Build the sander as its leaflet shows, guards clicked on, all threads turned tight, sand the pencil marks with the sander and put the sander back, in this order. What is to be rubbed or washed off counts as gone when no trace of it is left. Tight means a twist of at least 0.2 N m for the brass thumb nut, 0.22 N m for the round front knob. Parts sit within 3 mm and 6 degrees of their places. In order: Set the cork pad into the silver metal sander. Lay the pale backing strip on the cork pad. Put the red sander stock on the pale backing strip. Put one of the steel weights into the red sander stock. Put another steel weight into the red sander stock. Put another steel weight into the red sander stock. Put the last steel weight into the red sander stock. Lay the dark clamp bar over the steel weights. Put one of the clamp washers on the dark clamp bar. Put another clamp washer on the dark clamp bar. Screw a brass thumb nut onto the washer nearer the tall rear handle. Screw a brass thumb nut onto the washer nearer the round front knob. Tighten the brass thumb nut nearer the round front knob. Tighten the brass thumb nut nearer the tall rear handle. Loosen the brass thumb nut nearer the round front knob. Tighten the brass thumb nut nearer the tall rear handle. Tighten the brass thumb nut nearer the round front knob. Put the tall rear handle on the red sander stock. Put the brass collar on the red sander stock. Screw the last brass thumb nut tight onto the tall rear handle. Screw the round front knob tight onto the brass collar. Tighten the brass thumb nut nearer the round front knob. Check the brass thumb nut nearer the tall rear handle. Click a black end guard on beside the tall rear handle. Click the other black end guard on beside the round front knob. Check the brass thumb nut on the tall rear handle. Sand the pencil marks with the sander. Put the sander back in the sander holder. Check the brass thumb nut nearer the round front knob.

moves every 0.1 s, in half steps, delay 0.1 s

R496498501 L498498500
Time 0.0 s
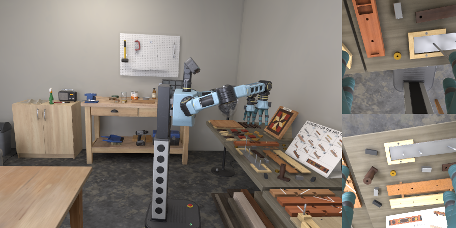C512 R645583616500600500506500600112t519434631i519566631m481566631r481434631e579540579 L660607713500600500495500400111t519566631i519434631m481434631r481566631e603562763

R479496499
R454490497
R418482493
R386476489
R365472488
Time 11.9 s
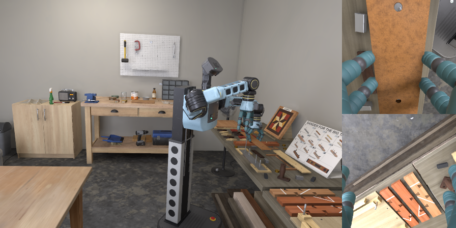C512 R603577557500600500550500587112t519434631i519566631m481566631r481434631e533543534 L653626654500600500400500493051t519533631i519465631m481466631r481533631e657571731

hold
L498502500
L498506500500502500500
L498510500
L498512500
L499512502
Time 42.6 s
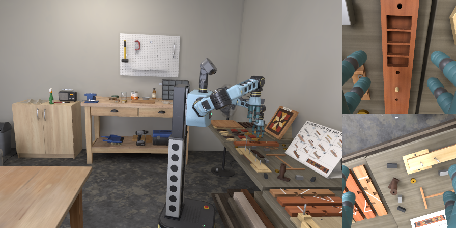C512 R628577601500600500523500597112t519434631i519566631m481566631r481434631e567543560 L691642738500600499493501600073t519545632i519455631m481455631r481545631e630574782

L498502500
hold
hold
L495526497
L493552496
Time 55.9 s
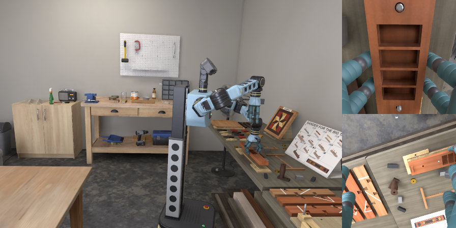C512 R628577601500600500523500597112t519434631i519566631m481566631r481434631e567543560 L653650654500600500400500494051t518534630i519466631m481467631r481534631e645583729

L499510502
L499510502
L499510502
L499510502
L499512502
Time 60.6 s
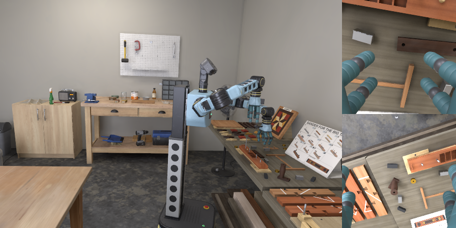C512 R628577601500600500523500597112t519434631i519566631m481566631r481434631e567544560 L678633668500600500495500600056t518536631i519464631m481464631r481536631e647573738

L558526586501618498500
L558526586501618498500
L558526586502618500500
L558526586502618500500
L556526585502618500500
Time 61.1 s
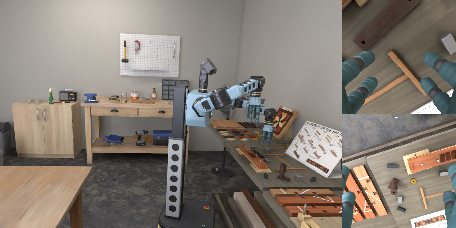C512 R628577601500600500523500597112t519434631i519566631m481566631r481434631e567543560 L690639684500600500568500573056t518536631i519464631m481464631r481536631e646575747

L553524582500612498500e496502526
L547522573500600498500
L539516558500578498500
L527512541501556498500
L514506525502534500500
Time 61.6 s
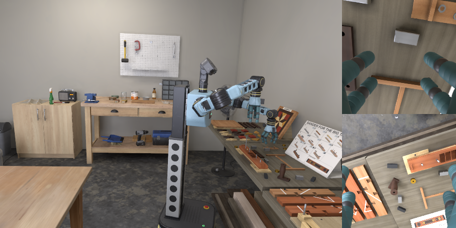C512 R628577601500600500523500597112t519434631i519566631m481566631r481434631e567543560 L699643698500600499598500518056t518536631i519464631m481464631r481536631e645575751

hold
hold
hold
L498498500500500498500
hold
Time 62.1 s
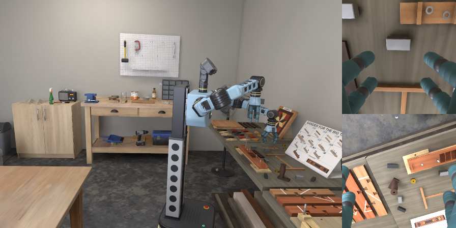C512 R628577601500600500523500597112t519434631i519566631m481566631r481434631e567543560 L700644699500600500599500510056t518536631i519464631m481464631r481536631e645576751

hold
hold
L498524499500502500500
L495548497500504502500
L495564497
L496566499500504500500
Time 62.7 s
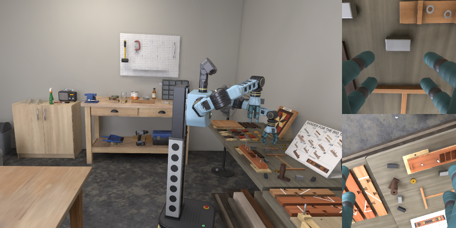C512 R628577601500600500523500597112t519434631i519566631m481566631r481434631e567543560 L700648699500600500600500509056t518536631i519464631m481464631r481536631e645578750

L496560499
L496552501
L498534500
hold
hold
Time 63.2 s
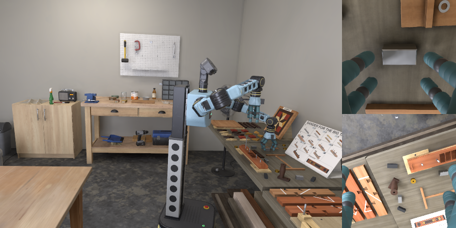C512 R628577601500600500523500597112t519434631i519566631m481566631r481434631e567543560 L700658698500600500600500508056t518536631i519464631m481464631r481536631e644583747

hold
hold
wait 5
Lt500488500i500512500m500512500r500488500
hold
Lt500488500i500512500m500512500r500488500
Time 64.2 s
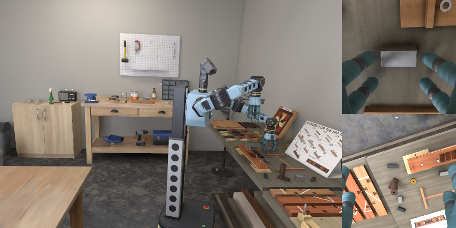C512 R628577601500600500523500597112t519434631i519566631m481566631r481434631e567543560 L700659698500600500600500508041t518528631i519471631m481471631r481529631e644583747

Lt500490500i500511500m500511500r500489500
Lt500495499i500508498m500507498r500493498
Lt500490496i500518494m500514495r500486495
Lt500485494i500525490m500519492r500482492
Li500524491m500516493
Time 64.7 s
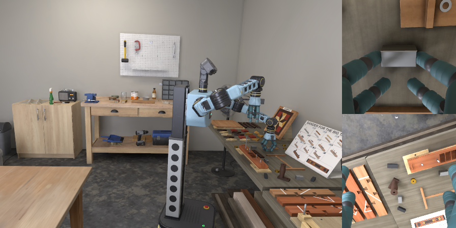C512 R628577601500600500523500597112t519434631i519566631m481566631r481434631e567543560 L700659698500600500600500508034t518525630i519475631m481488627r481513627e644583747

Lt500482495i500527491m500512495r500488496
Lm500506498r500494498
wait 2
L498490500
L496482501
L498468500
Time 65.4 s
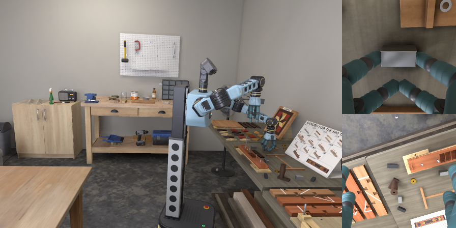C512 R628577601500600500523500597112t519434631i519566631m481566631r481434631e567543560 L700658698500600500600500508034t518524631i519474631m481494625r481506625e644582748

L496456501
L495438497
L487424491e506462509
L462420464
L433426436500500502500
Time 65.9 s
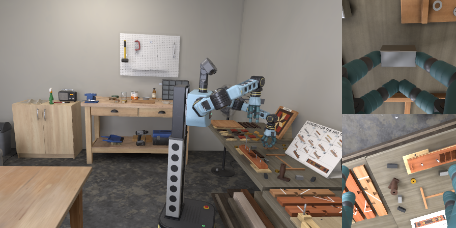C512 R628577601500600500523500597112t519434631i519566631m481566631r481434631e567543560 L699648697501600500600499508034t518524630i519474632m481494626r481506625e645577750

L404446410
L387464394
L377480386500502502500
L372486383e508494442
L368490384500502502500
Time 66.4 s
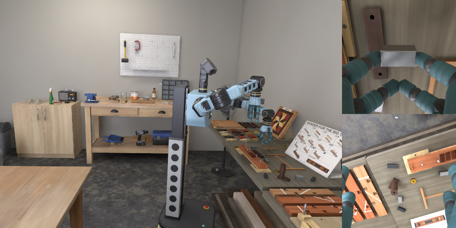C512 R628577601500600500523500597112t519434631i519566631m481566631r481434631e567543560 L680639679500600500600500507034t518524630i519474632m481494626r481506625e646574746

L367492389
L376504399
L392518413i500528489
L424532441
L454540466
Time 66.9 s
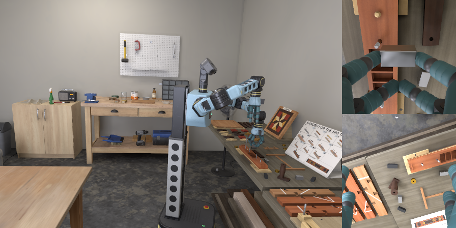C512 R628577601500600500523500597112t519434631i519566631m481566631r481434631e567543560 L657640658500600501600500507034t518524630i519474632m481494626r481506625e646576732

L478532487
hold
L496506501
hold
hold
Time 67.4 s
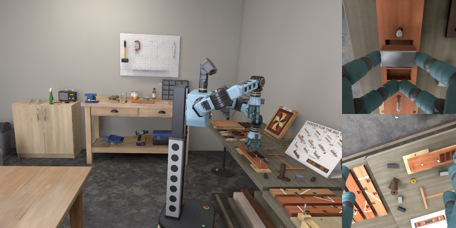C512 R628577601500600500523500597112t519434631i519566631m481566631r481434631e567543560 L653645655500600501600500507034t518524630i519474632m481494626r481506625e646578730

hold
L501508504
L501516506
L501518506500502502500
hold
hold
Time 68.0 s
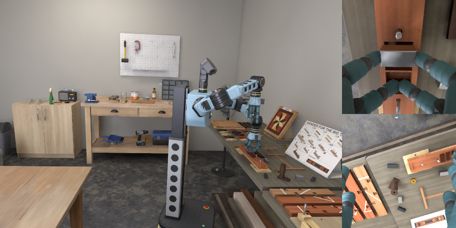C512 R628577601500600500523500597112t519434631i519566631m481566631r481434631e567543560 L653647656499600501600501506034t518524630i519474632m481494626r481506625e645580730

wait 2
L499500502
L499502502501500498500
L498506500
L498510500
L499510502
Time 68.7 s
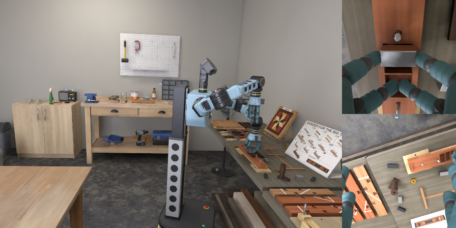C512 R628577601500600500523500597112t519434631i519566631m481566631r481434631e567543560 L653649655499600501600501506034t518524630i519474632m481494626r481506625e645580730

L499512502
L499498502
hold
hold
hold
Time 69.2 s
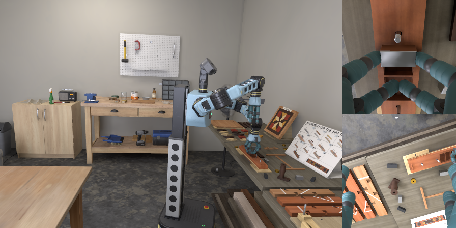C512 R628577601500600500523500597112t519434631i519566631m481566631r481434631e567543560 L653649655499600502600500506034t518524631i519474631m481494626r481506625e645580730

hold
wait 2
L499500502498498500500
L499504502
L499508502
L499508502
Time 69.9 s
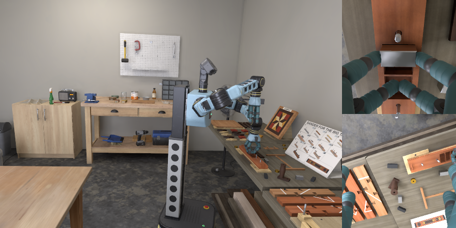C512 R628577601500600500523500597112t519434631i519566631m481566631r481434631e567543560 L653650655499600501600501506034t518524631i519474631m481494626r481506625e645581730

L499508502
L499508502
L499506502
L499498502
hold
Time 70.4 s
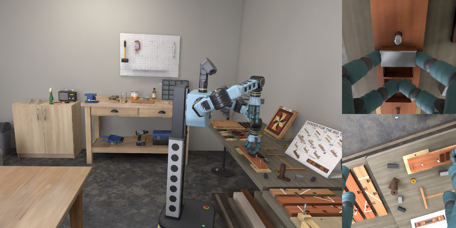C512 R627577601500600500523500597112t519434631i519566631m481566631r481434631e567543560 L653651656499600501600501507033t518524631i519474631m481494626r481506625e645581730

hold
hold
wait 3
L499502502
L499506502
hold
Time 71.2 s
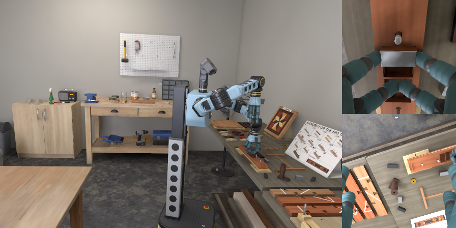C512 R628577601500600500523500597112t519434631i519566631m481566631r481434631e567543560 L653651656499600501600501507033t518524631i519474631m481494626r481506625e645581730

L499498502
hold
hold
hold
hold
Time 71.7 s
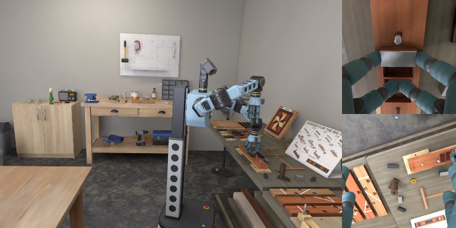C512 R628577601500600500523500597112t519434631i519566631m481566631r481434631e567543560 L653651656499600501600501507033t518524631i519474631m481494626r481506625e645581730

hold
Lt500489498i499519494m500503499r500497499
Lt500497500i500505499m500501500r500499500
Lt500501500i500498500m500499500r500501500
Lt500503500i500496500m500497500r500503500
Lt500507499i500494499m500490501r500510501
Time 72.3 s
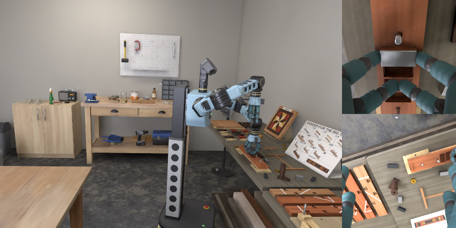C512 R628577601500600500523500597112t519434631i519566631m481566631r481434631e567543560 L653651656499600501600501507038t518526631i519472632m481493626r481508626e645581730

Lt500511500i500491500m500480504r500519504
Lt500506500i500495500m500479505r500520505
Lt501502500i500499500m500483503r500516504
Lm500490502r500510502
Lm500494501r500506501
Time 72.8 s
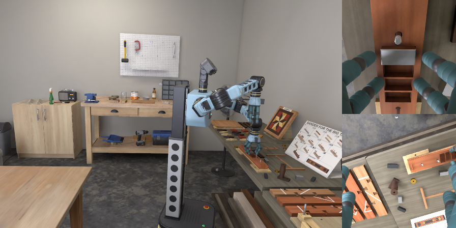C512 R628577601500600500523500597112t519434631i519566631m481566631r481434631e567543560 L653651656499600501600501507051t519534631i519466631m481470630r481529631e645581730

Lt500499500
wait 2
L499492502t500503500i500497500m500496500r500504500
L499482502
L499468502
L501458506
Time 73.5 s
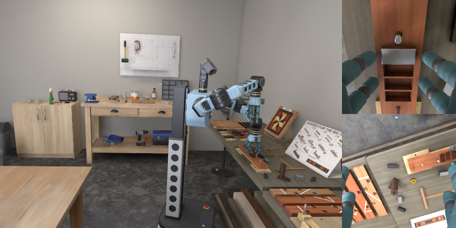C512 R628577601500600500523500597112t519434631i519566631m481566631r481434631e567543560 L653649656499600501600501507054t519536631i519465631m481465631r481535631e645580730

L515452521
L535450541
L563450573498498500500
L587452600
L596458629500496500500
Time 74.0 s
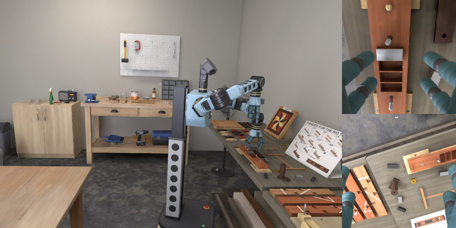C512 R628577601500600500523500597112t519434631i519566631m481566631r481434631e567543560 L659640662499600500600501507056t519536631i519464631m481464631r481536631e646576739

L594464646500496500500e487474613
L575480661e476480621
L556496669e464486628
L537514666e456500620
L523530653501498498500e454504604
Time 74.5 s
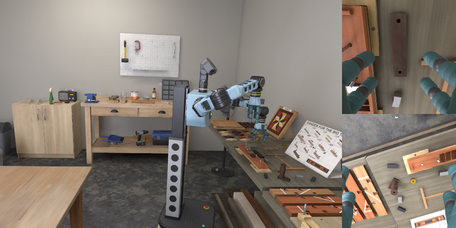C512 R628577601500600500523500597112t519434631i519566631m481566631r481434631e567544560 L676635692499600499600501509056t519536631i519464631m481464631r481536631e642573763

L511544611
L504552567
L501540529
hold
L499508504500500500500
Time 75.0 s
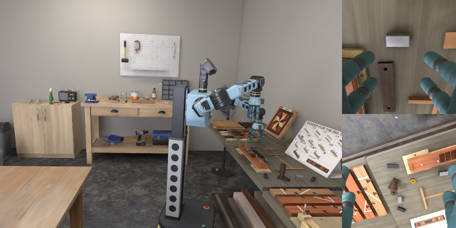C512 R628577601500600500523500597112t519434631i519566631m481566631r481434631e567544560 L678643709500600500600500510056t519536631i519464631m481464631r481536631e637575773

hold
hold
hold
L496522499500498500500
L493546498500496500500
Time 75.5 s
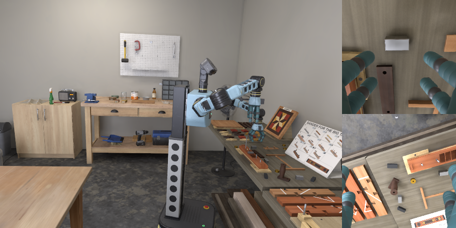C512 R628577601500600500523500597112t519434631i519566631m481566631r481434631e567544560 L678644710500600499600500510056t519536631i519464631m481464631r481536631e637575773

L493562498500494500500
L496562499
L496558501
L496550501
L496534501
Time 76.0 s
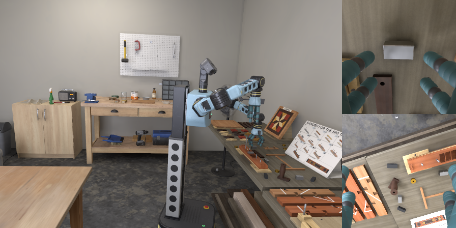C512 R628577601500600500523500597112t519434631i519566631m481566631r481434631e567544560 L678656709500600500599500512056t519536631i519464631m481464631r481536631e637580771

L498518500
hold
hold
hold
Lt500494500i500506500m500506500r500494500
Lt500488500i500512500m500512500r500488500
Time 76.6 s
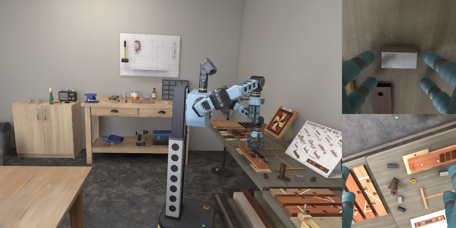C512 R628577601500600500523500597112t519434631i519566631m481566631r481434631e567544560 L677659709500600500599500512056t519536631i519464631m481464631r481536631e637581770

Lt500488500i500512500m500512500r500488500
Lt500488500i500512500m500512500r500488500
Lt500499500i500502499m500502499r500498499
Lt500494498i500511497m500509497r500491497
Lt500488496i500521493m500516494r500484494
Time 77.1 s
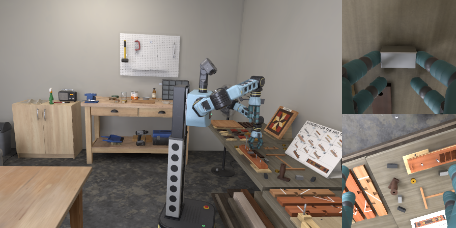C512 R628577601500600500523500597112t519434631i519566631m481566631r481434631e567544560 L678659709500600500599500512037t519526631i519473632m481477631r481523631e637581771

Lt500485495i500525491m500521492r500480492
Lm500515494r500485494
Lt500482495i500527491m500511496r500489496
Li500527490m500506498r500494498
hold
hold
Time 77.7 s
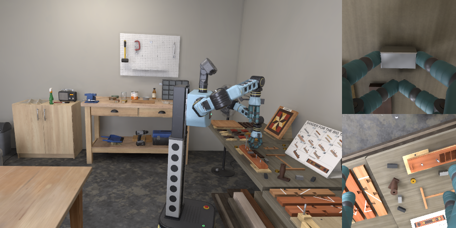C512 R628577601500600500523500597112t519434631i519566631m481566631r481434631e567544560 L678659709500600499599500512034t519524631i519474631m481494625r481506625e637581771

L498490500
L498482500
L498468500
L498458499
L495452481
L495450456500502502500e519480470
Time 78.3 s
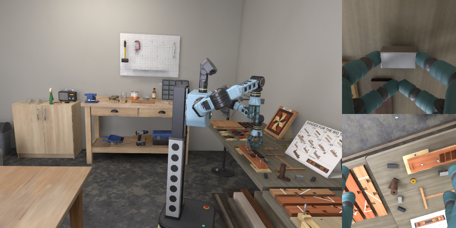C512 R628577601500600500523500597112t519434631i519566631m481566631r481434631e567544560 L677654709500600499599500512034t519524631i519474631m481494626r481506625e637579771

L494448419500504502500
L491446387502506501500
L480448363502506500500
L467452351500506500500
L448460350e529492386
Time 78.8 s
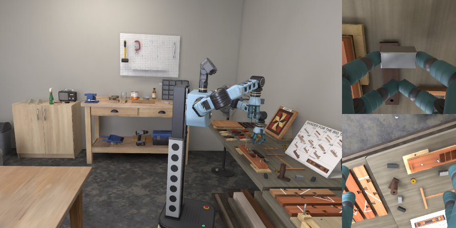C512 R628577601500600500523500597112t519434631i519566631m481566631r481434631e567543560 L676644690499600500600501509034t519524631i519474631m481494626r481506625e644577756

L431466354e522490388
L418474360500502500500
L411482365
L414498377
L423516396
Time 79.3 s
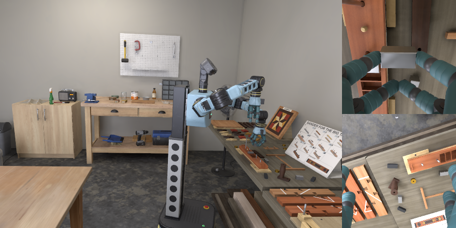C512 R628577601500600500523500597112t519434631i519566631m481566631r481434631e567544560 L662639662499600501600501508034t519524631i519474631m481494626r481506625e646576734

L445532429
L468540463
L484532485498502499500
L493518498
hold
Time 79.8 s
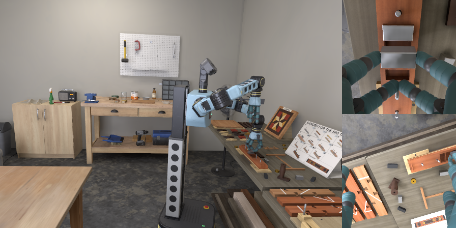C512 R628577601500600500523500597112t519434631i519566631m481566631r481434631e567544560 L653645650499600501600501507034t519524631i519474631m481494626r481506625e645580725

hold
hold
L499508502
L499516504
hold
